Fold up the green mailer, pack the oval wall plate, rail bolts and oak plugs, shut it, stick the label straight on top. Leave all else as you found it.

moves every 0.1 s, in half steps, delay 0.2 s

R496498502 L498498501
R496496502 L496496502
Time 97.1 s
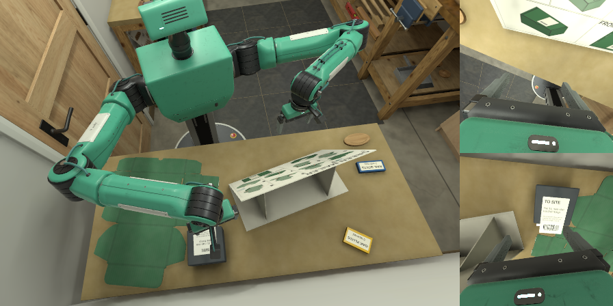C564 R480679279499600500407500464110e392637303 L552691372500600500407500463110e608649445

R498492501e504496498 L496492502e500494496
R498484501e504488498 L496484502e498486496
R498478501e504480500 L498478501e501478497
R496472502e502474499 L498472501e501472497
R496464502e502468499 L498464501e500466496
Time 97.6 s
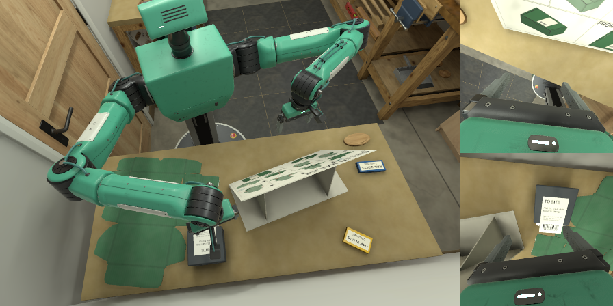C564 R480677279499600500407500464110e392635303 L552689372500600500407500463110e608647445

R496458502e502462499 L496458502e500460496
R496452502e504458500 L496452502e500454496
R498446501e504454500 L496446502e500452496
R498442501e505452502 L498442501e500450496
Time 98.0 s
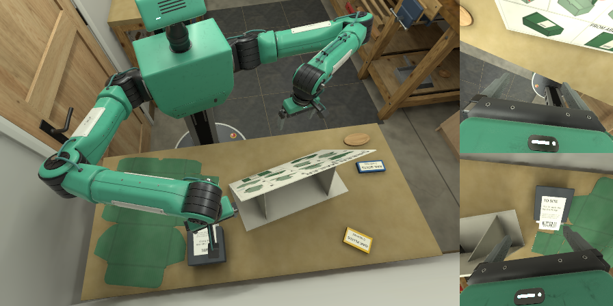C564 R480668279499600500407500464110e392626303 L552679372500600500407500463110e608639445

R498446501e504454500 L498446501e500452496
R497450504e504456500 L498450501e500452496
R497456504e504458498 L496454502e500454496
R496452502e503456501 L496452502e500454496
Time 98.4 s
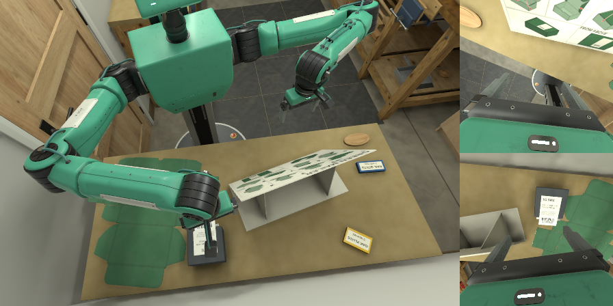C564 R481658279499600500407500464110e392616304 L552670372500600500407500463110e608628445

R496456500e502458499 L496454502e500456496
R496456502e504458498 L498454501e500456496
R496452502e504456500 L498450501e500452496
R498452501e504458500 L498452501e500454496
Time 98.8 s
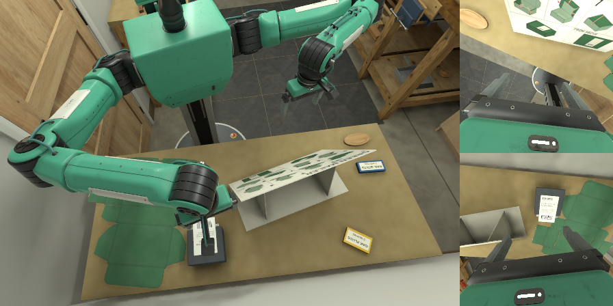C564 R480648279499600500407500464110e392607304 L552659372500600500407500463110e608619445

R498454501e504460500 L496456502e500456496
R496458502e504462498 L496458502e500458496
R496456502e502458499 L496454502e500456496
R496452502e504454500 L498450501e500454496
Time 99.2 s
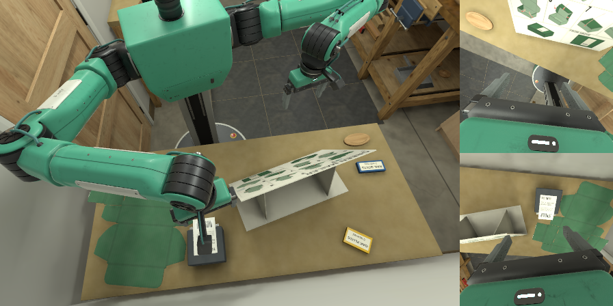C564 R481640279499600500407500464110e392598304 L552651372500600500407500463110e608610445

R496452502e504456500 L496454502e500454496
R496452502e504458500 L496454502e500456496
R496454502e504460500 L496454502e500456496
R496460502e504462498 L498458501e500460496
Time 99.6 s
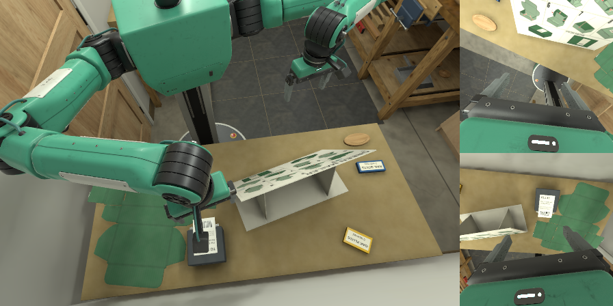C564 R480629279499600500407500464110e392588304 L552640372500600500407500463110e608600445

R496458502e504460498 L498456501e500458496
R496454502e504458500 L496452502e500454496
R496452502e504458500 L496454502e500454496
R496454502e504458500 L496454502e500456496
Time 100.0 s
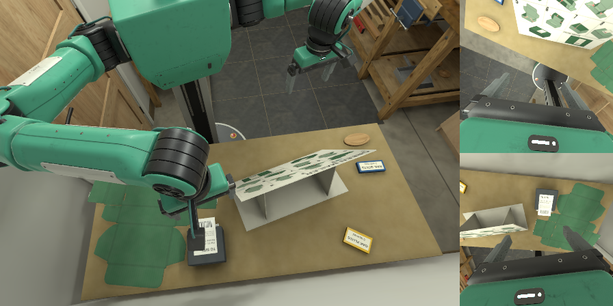C564 R480621279499600500407500464110e392579304 L552632372500600500407500463110e608591445

R498456501e504460500 L496456502e500458496
R498460501e504462498 L496458502e500458496
R496458502e504462498 L496458502e500456496
R496456502e504460498 L498456501e500456496
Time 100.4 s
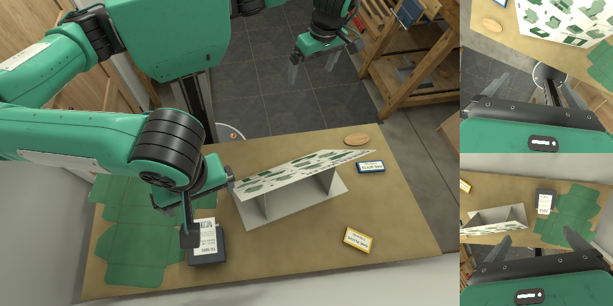C564 R481611279499600500407500464110e392570304 L552622372500600500407500463110e608582445

R496452502e504456500 L496452502e500454496
R496452502e504456500 L496450502e500454496
R496454502e504458500 L496452502e500456496
R496456502e504460500 L496456502e500458496
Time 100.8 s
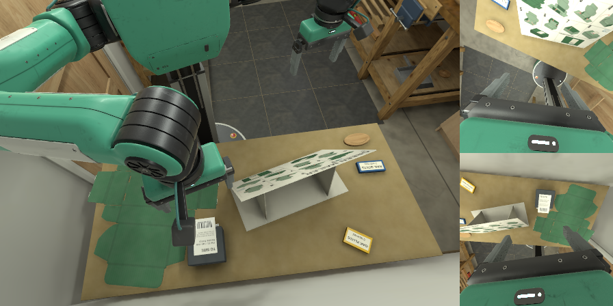C564 R481603279499600500407500464110e392561304 L552614372500600500407500463110e608573445

R496458502e504462500 L496458502e500458496
R496458502e504462498 L496458502e500458496
R497456504e504460498 L496456502e500458496
R496454502e504458498 L496454502e500456496
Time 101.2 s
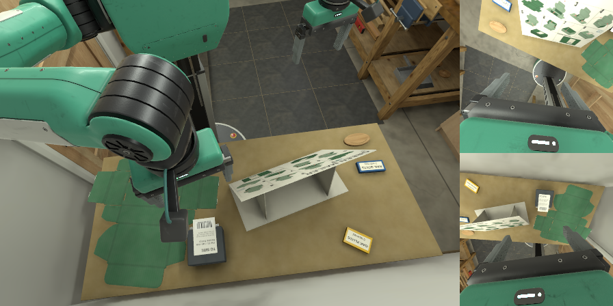C564 R481593279499600500407500464110e392552304 L552604372500600500407500463110e608564445

R496456502e504458498 L496456502e500454496
R496464502e504460498 L496462502e501456497
R496470502e504468498 L496470502e500464496
R496476502e504478498 L496476502e500474496
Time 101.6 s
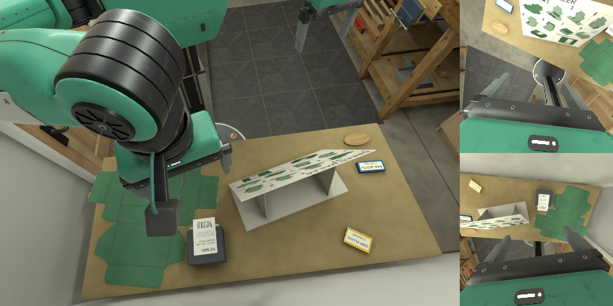C564 R481585279499600500407500464110e392543303 L552596372500600500407500463110e608555445

R496482502e504486500 L496482502e500484496
R496488502 L496488502
hold
hold
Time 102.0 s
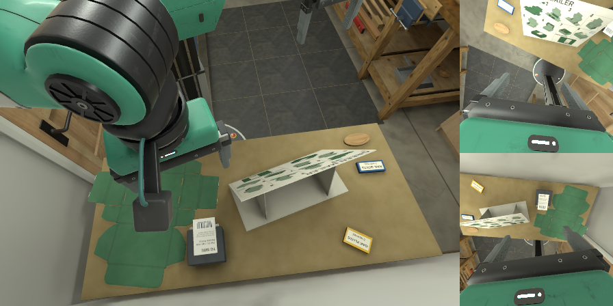C564 R481581279499600500407500464110e392539303 L552592372500600500407500463110e608551445

hold
B499501497
B498504489
B496509477
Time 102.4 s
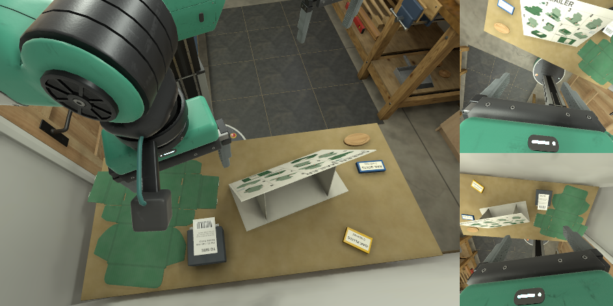C564 R480581279499600501406500465110e392539304 L552592371500600500407500464110e608551445

B493514464
B491519452
B490523442
B489526434
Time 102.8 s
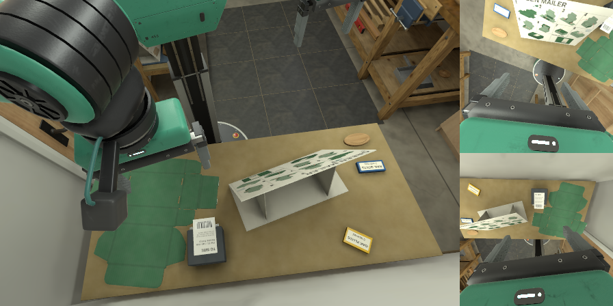C564 R469581280499600501404500474110e383539314 L549592366500600500404500473110e612551433

B487529427
B487531423
B487532421
B487531420
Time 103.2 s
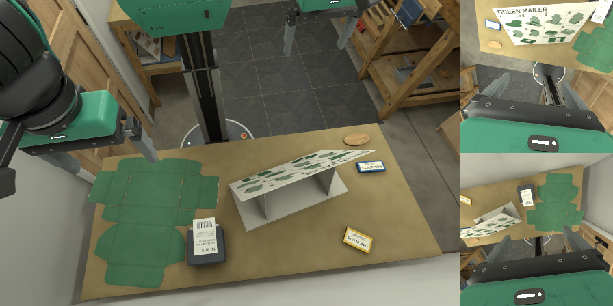C564 R445581288500600501400500494110e368539338 L541592355500600500400500493110e617551408

B487530422
B487529426
B488527433
B490524440
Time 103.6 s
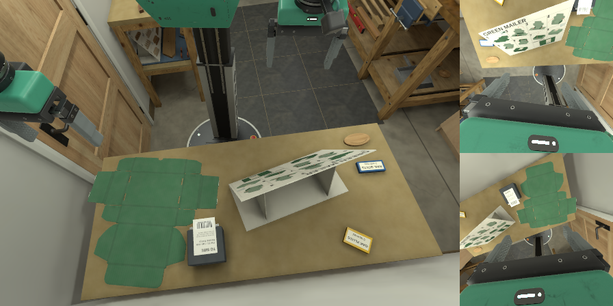C564 R420581302500600501402500519110e358539367 L529592344500600500402500518110e616551379

B492520450
B493514462
B495509474
B497505487
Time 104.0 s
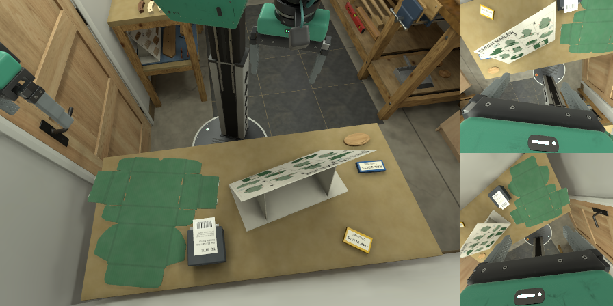C564 R409581311500600501405499531110e354539387 L523592339500600500405500530110e612551360

hold
hold
hold
hold
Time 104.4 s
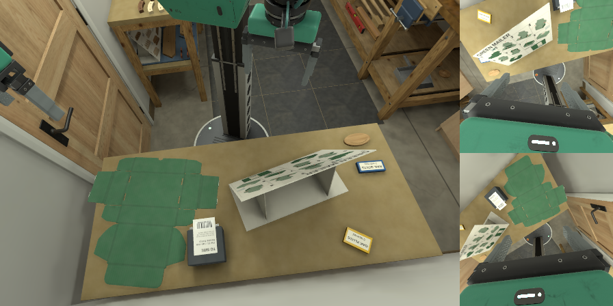C564 R407581314500600501406500533110e354539391 L521592338500600500405500533110e611551358

hold
hold
hold
hold
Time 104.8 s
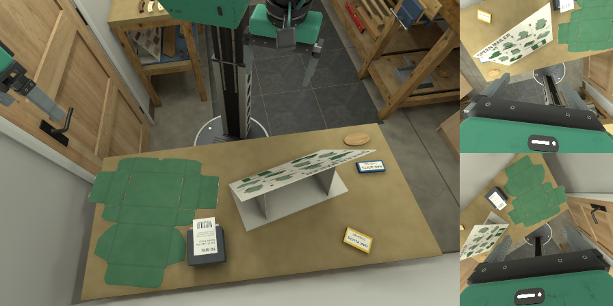C564 R407581314500600501406500533110e354539391 L521592339500600500405500532110e611551358

hold
R502502504499502498500
R511506504499504494500
R524510504500506487500
R538516501501508479500
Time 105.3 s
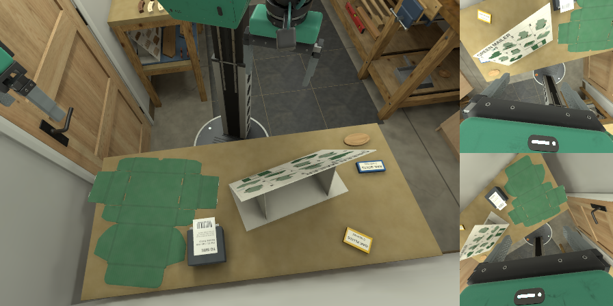C564 R407581314501600500406501534110e354539390 L521592338500600500405500532110e611551358

R551520499500512473500
R562522499501516466500e503530487
R573520500505522460500
R585518501508528454500
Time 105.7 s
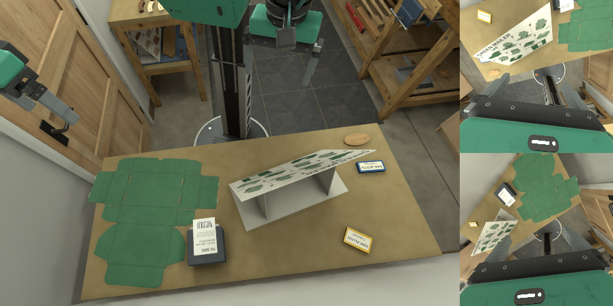C564 R418586313520598500411518542110e354545389 L521592338500600500405500532110e611551358

R593512503514532446500e501558484
R600504504519536439500e500562487
R604494502529542432500e499572489
R602484503540546427500
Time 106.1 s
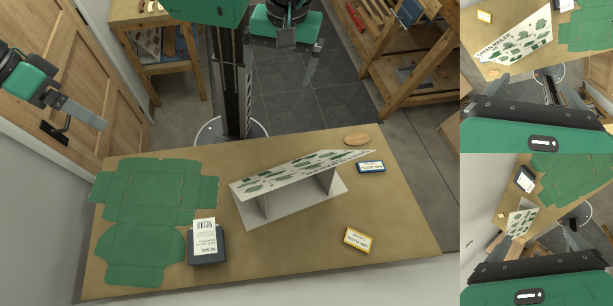C564 R438588312554584500435542563110e353555387 L521592338500600500405500532110e611551358

R593472499551548426500
R582466495562550423500
R568460489574550419500
R547462482585546418500
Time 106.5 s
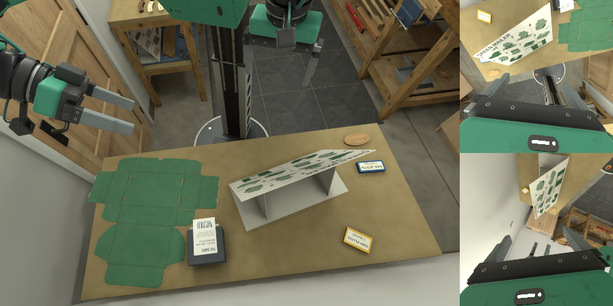C564 R456585311585552498478540589110e352572386 L521592338500600500405500532110e611551358

R526466472594542418500
R505478460606540417500
R484494450614536415500
R465518443618530413500
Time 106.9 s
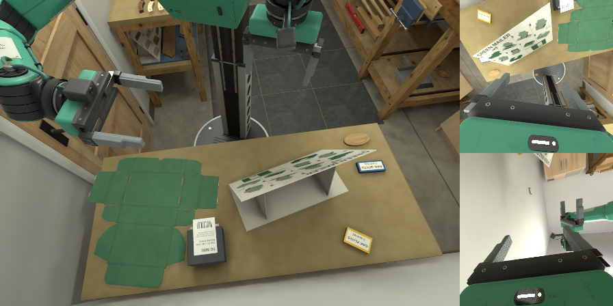C564 R465578305598502483517479596110e354593389 L521592338500600500405500532110e611551358

R449546438623528410500
R440576436627526409500
R433612441630526407500
R434646448629528410500
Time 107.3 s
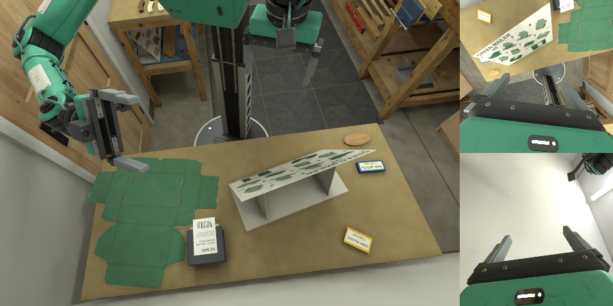C564 R455586291578472443488405530110e357615396 L521592338500600500405500532110e611551358

R441668462622532418500
R453678481611534432500e544578541
R463680498603534447500e540560532
R470670512593534459500e539546521
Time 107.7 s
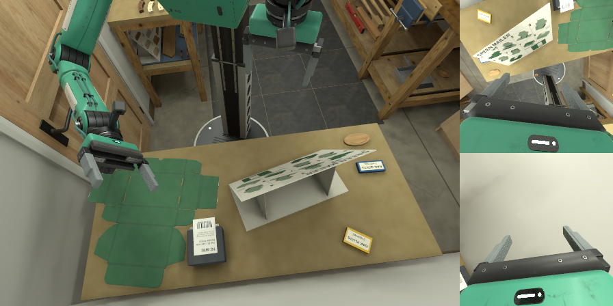C564 R443620282550499414434435462110e364634407 L521592338500600500405500532110e611551358

R477664527588534470500
R483650542581532478500
R486640558576530483500
R490630570573530486500
